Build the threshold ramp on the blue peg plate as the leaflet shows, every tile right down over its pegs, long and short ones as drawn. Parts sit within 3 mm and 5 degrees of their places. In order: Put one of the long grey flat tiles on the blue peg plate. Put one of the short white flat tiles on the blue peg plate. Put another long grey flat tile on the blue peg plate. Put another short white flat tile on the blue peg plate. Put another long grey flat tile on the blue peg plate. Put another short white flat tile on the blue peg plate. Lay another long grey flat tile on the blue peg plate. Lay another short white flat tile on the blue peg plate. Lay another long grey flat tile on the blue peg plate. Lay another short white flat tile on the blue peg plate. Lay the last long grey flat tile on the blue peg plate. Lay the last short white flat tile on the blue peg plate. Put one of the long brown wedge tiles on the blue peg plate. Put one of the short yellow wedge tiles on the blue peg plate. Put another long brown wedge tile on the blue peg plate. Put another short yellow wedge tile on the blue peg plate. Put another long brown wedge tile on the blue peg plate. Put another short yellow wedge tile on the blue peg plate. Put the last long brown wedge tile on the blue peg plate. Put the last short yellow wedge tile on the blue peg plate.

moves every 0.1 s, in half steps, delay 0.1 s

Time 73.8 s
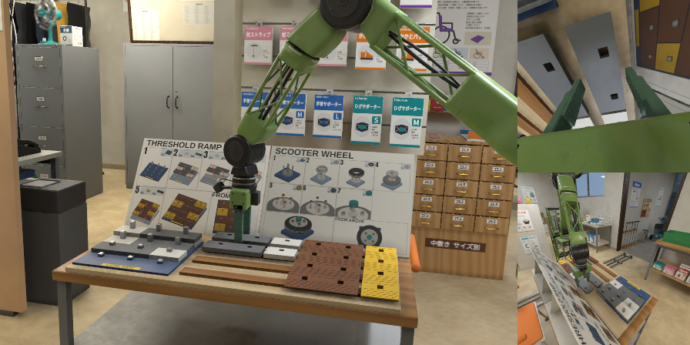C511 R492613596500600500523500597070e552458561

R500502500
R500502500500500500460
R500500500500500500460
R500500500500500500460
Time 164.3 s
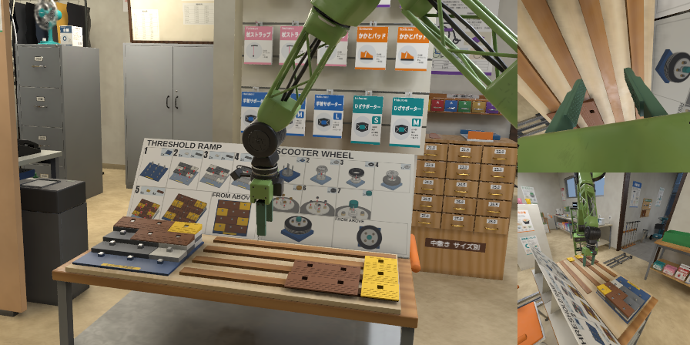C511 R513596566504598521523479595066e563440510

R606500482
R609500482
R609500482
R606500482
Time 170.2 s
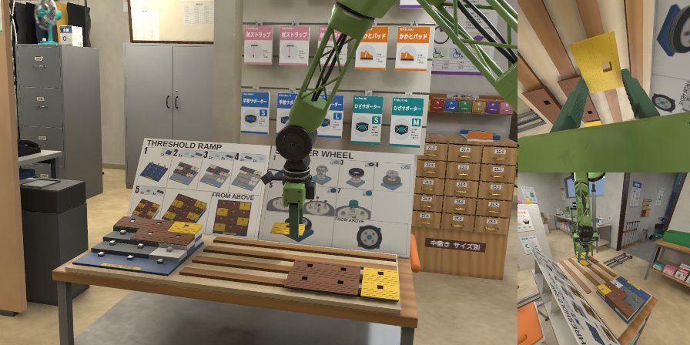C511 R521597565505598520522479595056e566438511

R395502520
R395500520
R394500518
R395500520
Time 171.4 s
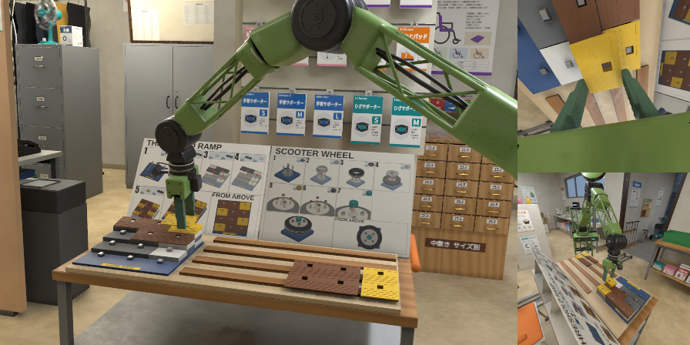C511 R450597577505598520522479595056e531476512

R397502519
R399502517
R409504517
R421506517
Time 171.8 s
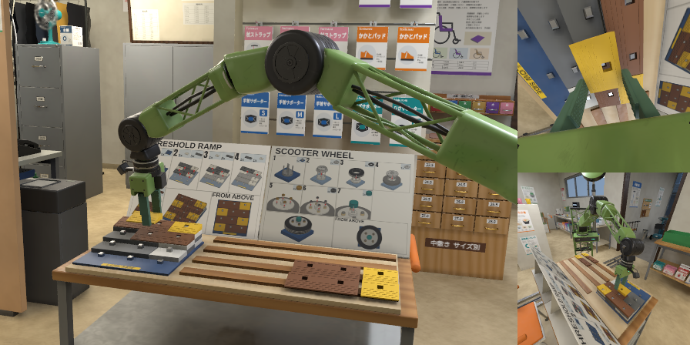C511 R428597581505598520522479595056e520499514

R432506514
R448518511
R465530508
R483528504
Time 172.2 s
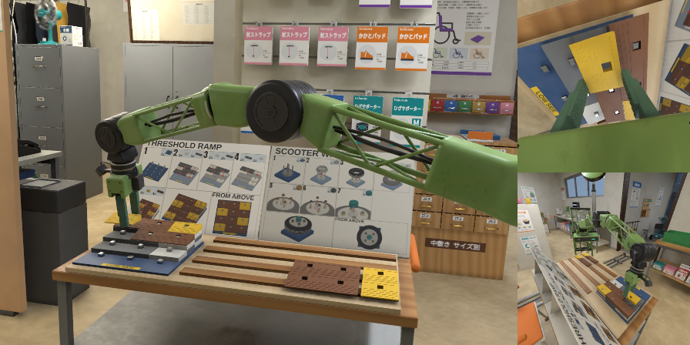C511 R416601584505598520522479595056e513521515

R494518502
hold
R500504500
hold
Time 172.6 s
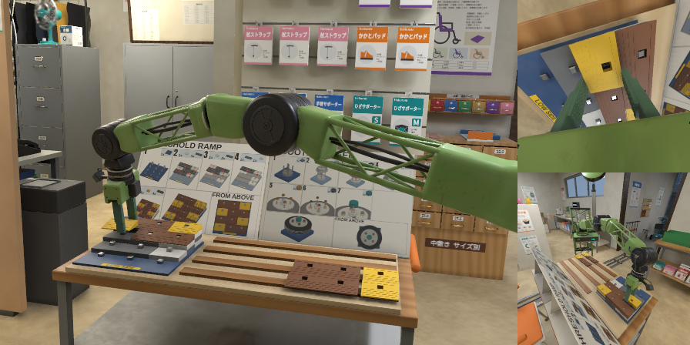C511 R415603584505598520522479595056e512523515

hold
hold
R501506502500502500500
R503512503
R501516502
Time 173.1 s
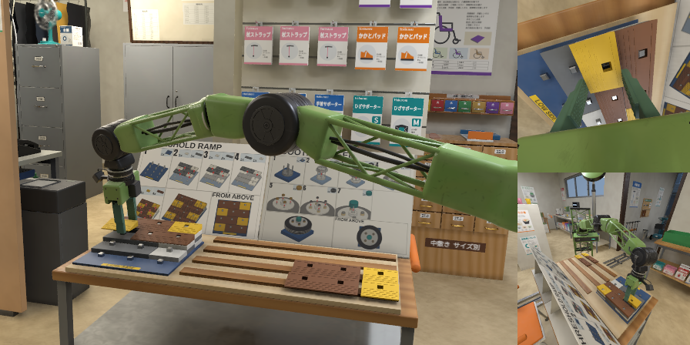C511 R415604584505598520523479595056e512524516

R500512500499500498500
R500512500
R501512502
hold
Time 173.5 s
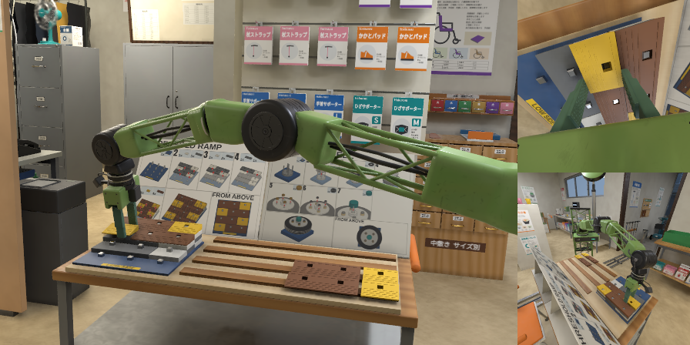C511 R416607584505598520523479595056e512526516

R502504499500500500500
hold
hold
R500500500500500500510
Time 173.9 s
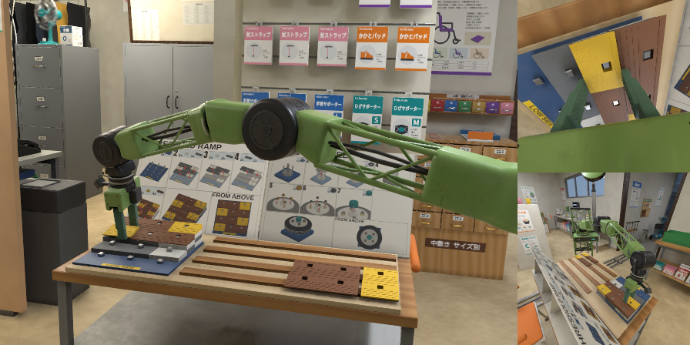C511 R416608584505598520523479595056e512526516

R500498500500500500506
hold
hold
R500498500
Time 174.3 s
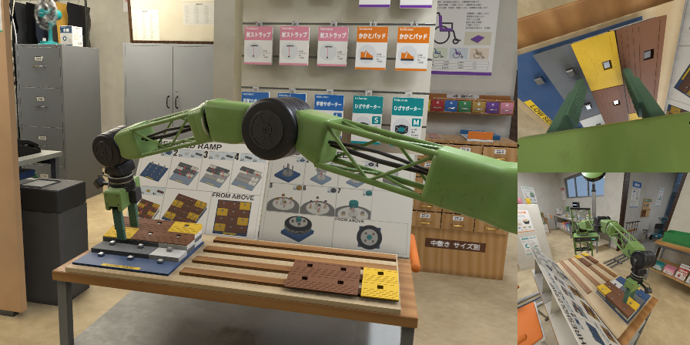C511 R416607584505598520523479595062e512525516

R500480500
R502462499
R513450494
R528452490500500500504
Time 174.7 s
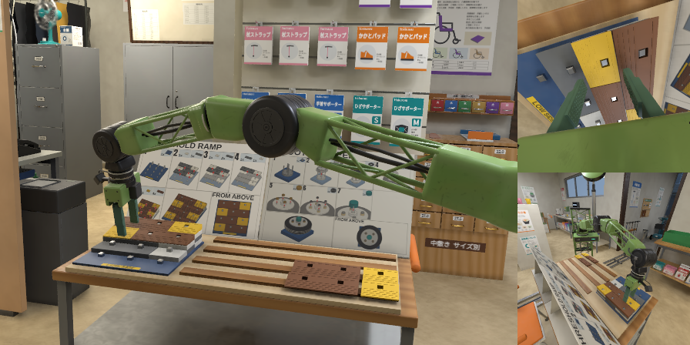C511 R416602584505598520523479595062e513519515

R547466485
R561486480
R570494475
R581496473
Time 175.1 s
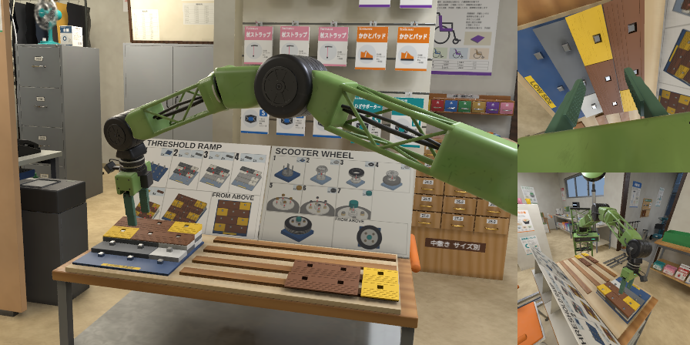C511 R427596580505598521523479595066e521495513

R591498470
R597498468
R601498465
R603498466
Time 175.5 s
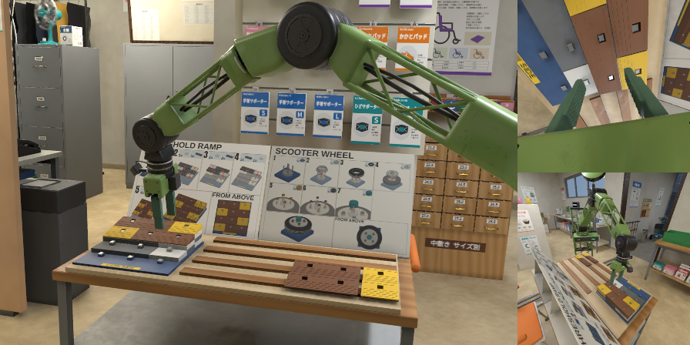C511 R448596573505598521523479595066e532473509

R603498466
R603498466
R603498466
R602498467
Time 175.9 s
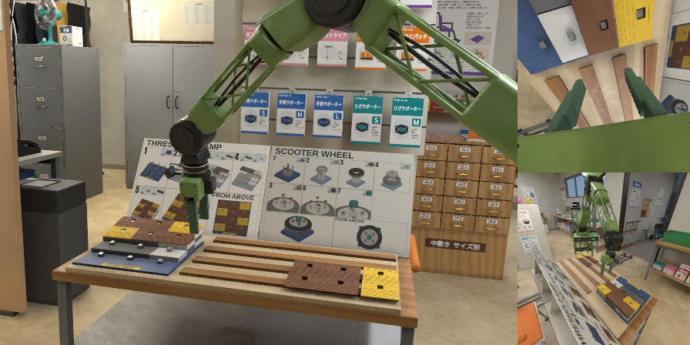C511 R471596566505598521523479595066e543456506

R602500467499500498500
R603500466
R602498464
R601498465
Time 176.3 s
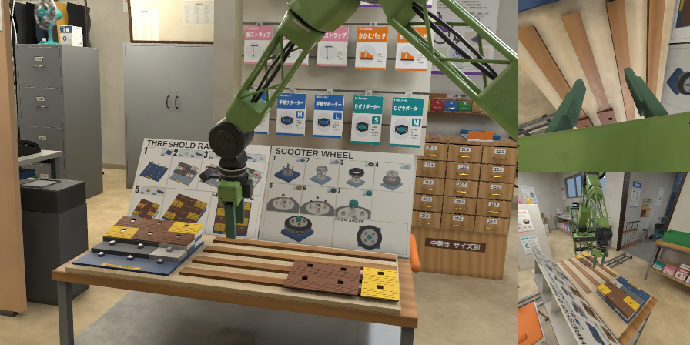C511 R494596558505598521523479595066e554444503

R602500467
R603500466
R603498466
R602502467
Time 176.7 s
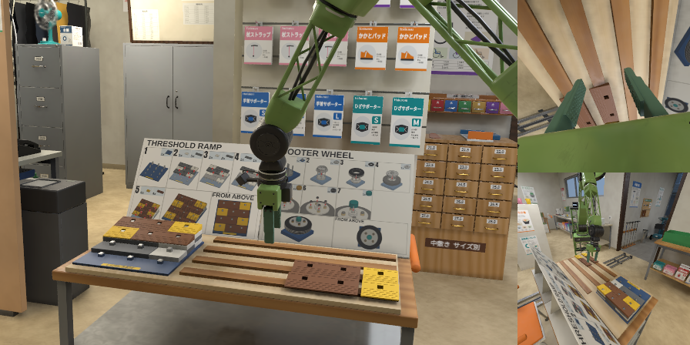C511 R517595550505598521523479595066e565434501

R602508467
R591524470
R577538474
R550548483
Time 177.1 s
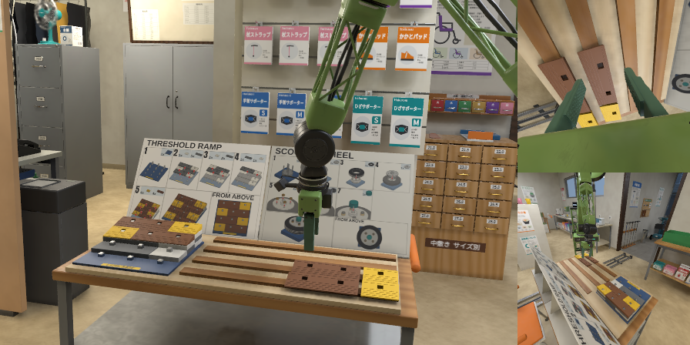C511 R538599543505598521523479595066e570431503

R525548490
R509536495
R503520500
hold
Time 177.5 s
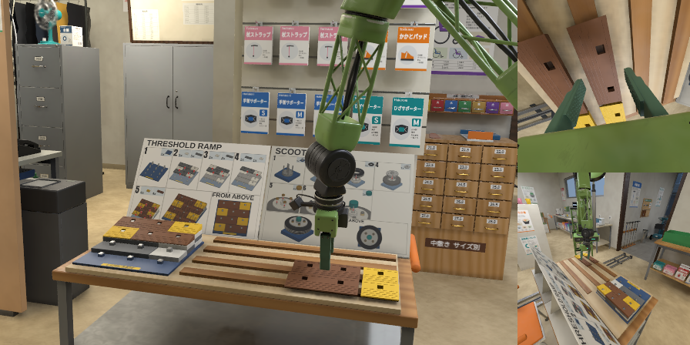C511 R544608541505598520523479595066e567436507

R500504500
hold
hold
hold
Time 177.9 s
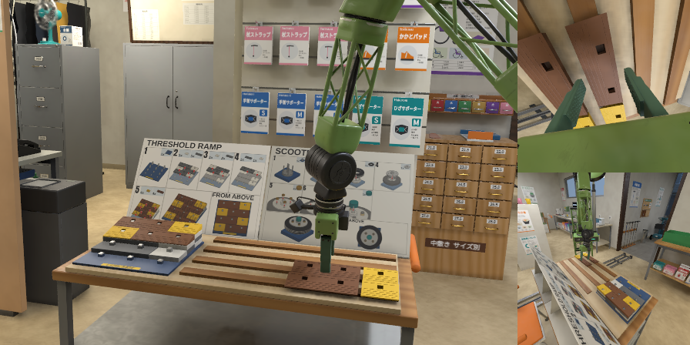C511 R544609541505598520523479595066e567436507

R498510501
R498520501
R498524501
R500522500501498502500
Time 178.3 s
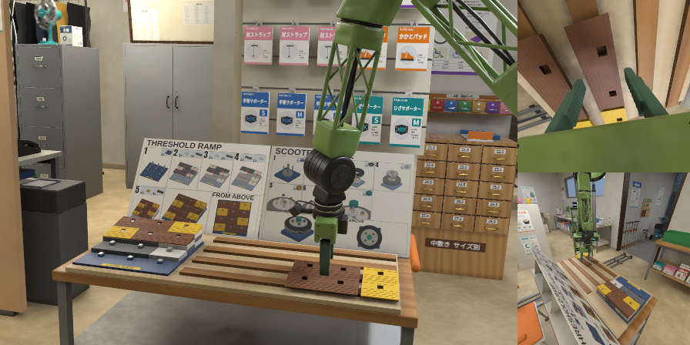C511 R543612541505598520523479595066e564439509

R500516500
R500506500500500500500
hold
hold
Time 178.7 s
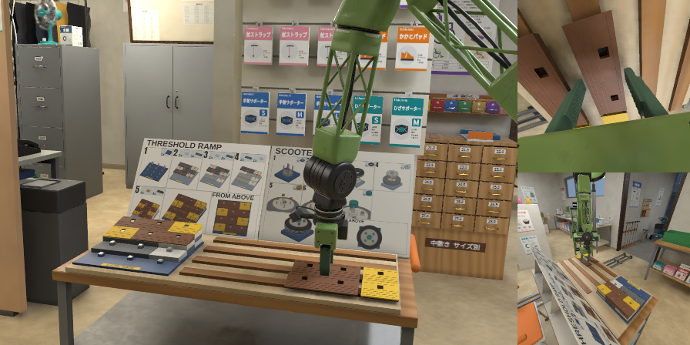C511 R543614541505598521522479595066e563440510

hold
R500500500500500500460
R500500500500500500460
R500500500500500500460
R500500500500500500460
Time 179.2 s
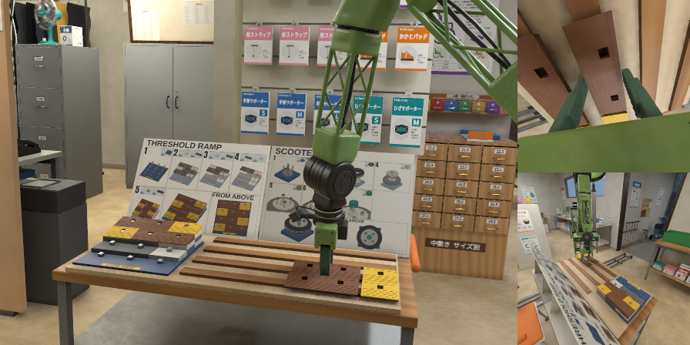C511 R543614541505598521522479595057e563440510

R500500500500500500490
R500500500500500500490
R500490500500500500490
R500470500
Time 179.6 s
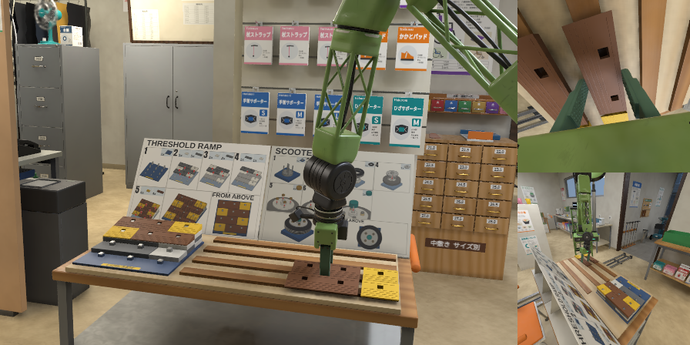C511 R543613541505598521522479595056e564440510

R493454501
R477448503
R453452509
R426468516
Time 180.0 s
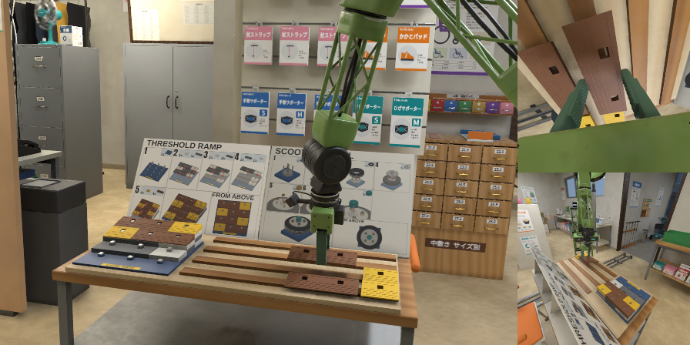C511 R538603542505598521522479595056e568433504

R402486522
R394498524
R394500524
R394500524
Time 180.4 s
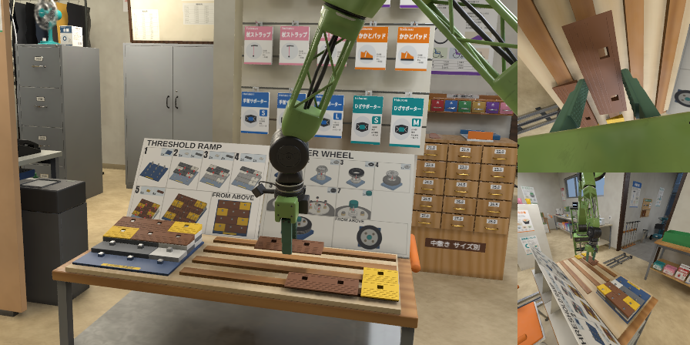C511 R515601547505598520522479595056e559439502

R394500524
R394500524
R395500523
R394498521
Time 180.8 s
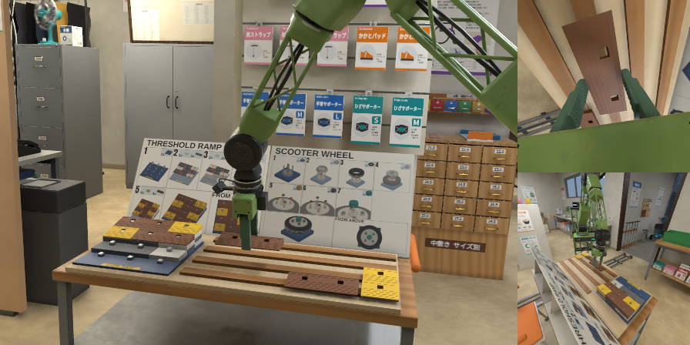C511 R492601552505598520522479595056e549448502

R394500524
R394502524
R394500524
R394500524
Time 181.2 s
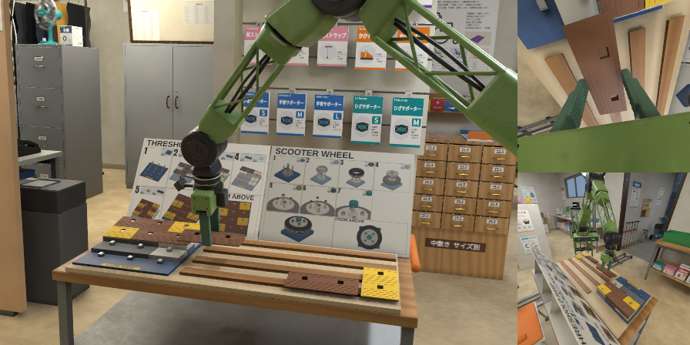C511 R468601558505598520522479595056e538460503

R395500523
R395502523
R394500524
R394502524
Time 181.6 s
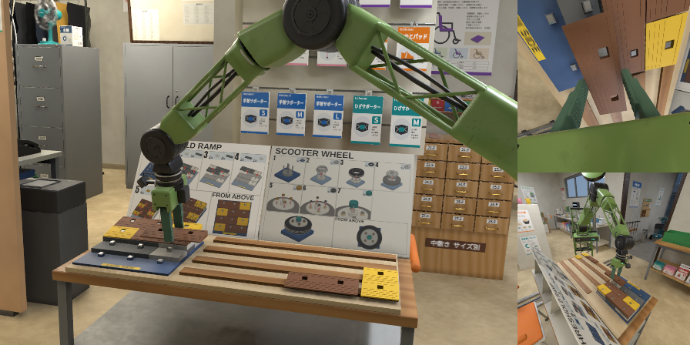C511 R444601563505598520522479595056e527476504

R395502523
R399500522
R411504520
R434516517
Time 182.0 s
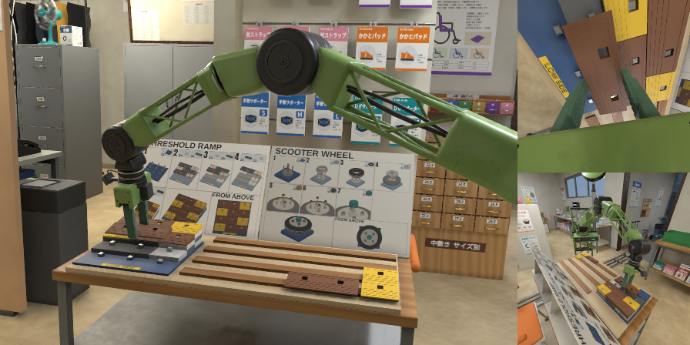C511 R422601567505598520522479595056e516499506

R460524511
R484520505
R497512503
R500506500
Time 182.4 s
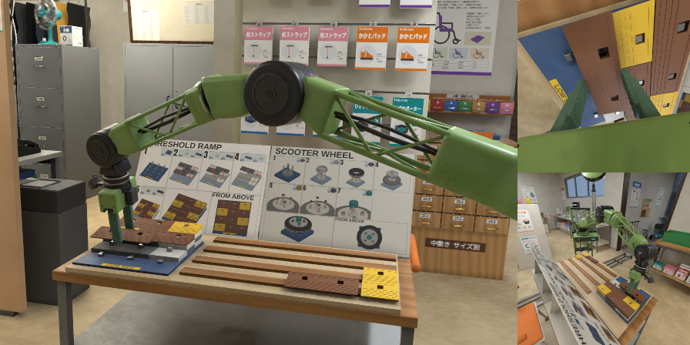C511 R417605569505598521522479595056e512508507

hold
R500500500
hold
hold
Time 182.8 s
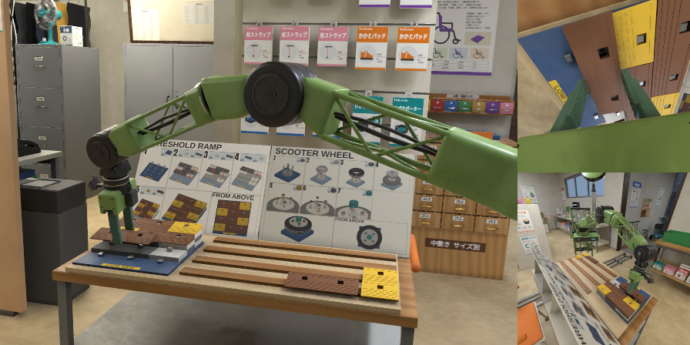C511 R417606569505598521522479595056e512508507

hold
R500506503
R501514504
R501518502
R500514500
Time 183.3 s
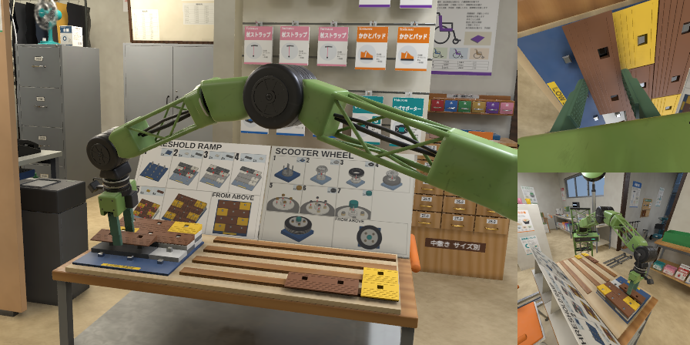C511 R417608569505598521522479595056e512510507

R500512503
R500512503
hold
R500502500
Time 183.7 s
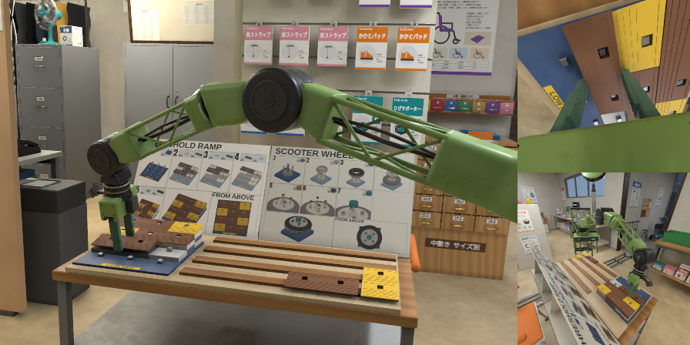C511 R417610570505598521522479595056e512511508

hold
hold
R500500500500500500510
R500500500500500500505
hold
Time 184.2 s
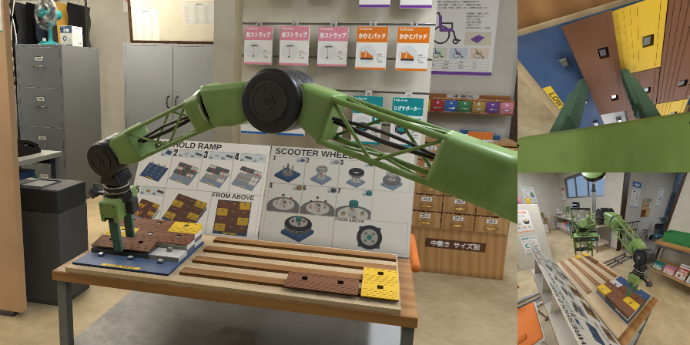C511 R417610570505598521522479595064e512511507

hold
hold
hold
R500490500
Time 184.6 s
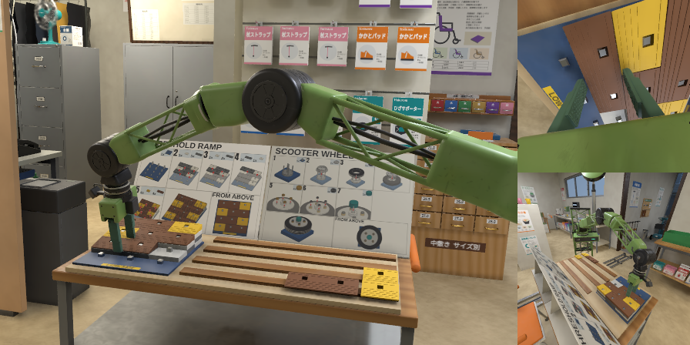C511 R417610570505598521522479595062e512511508

R500472500
R507456497
R518448493
R540456486500500500504
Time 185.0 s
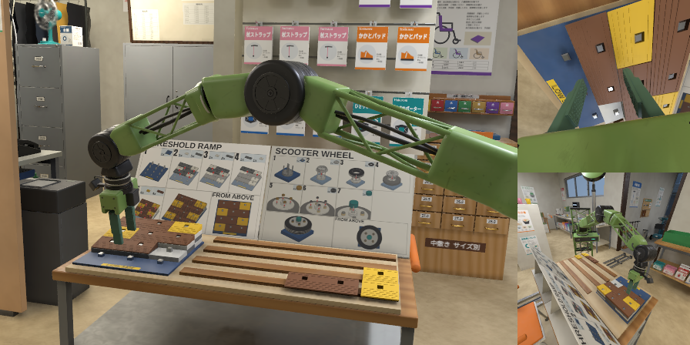C511 R419602569505598521522479595062e514504507

R565478476
R583490469
R593494466
R599498464
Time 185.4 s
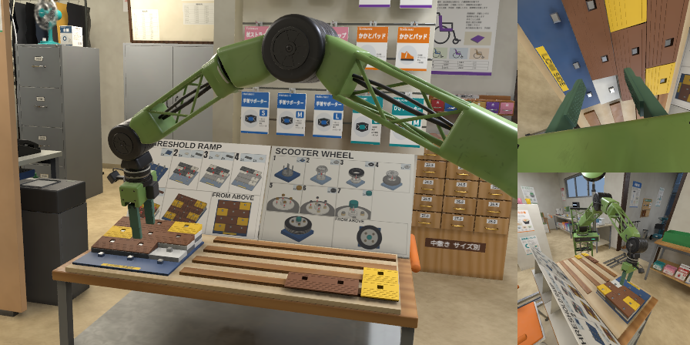C511 R436599563504598521522479595066e523481503

R600498461
R598498462
R598498462
R599500464499502498500
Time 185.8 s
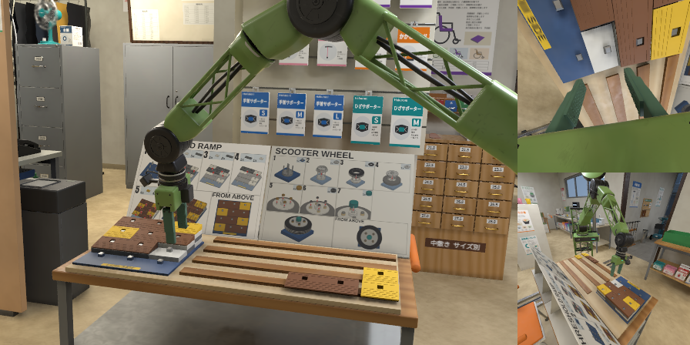C511 R458599554504598521522478595066e534463500

R598500462
R598500462
R599498464
R601500465
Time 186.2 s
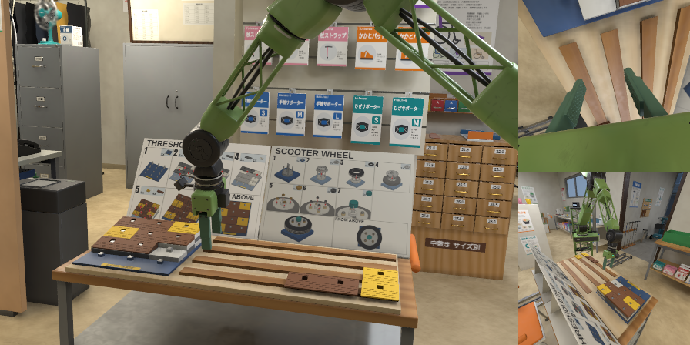C511 R480599546504598521523479595066e544449496

R601500463
R598500462
R598498462
R599500464
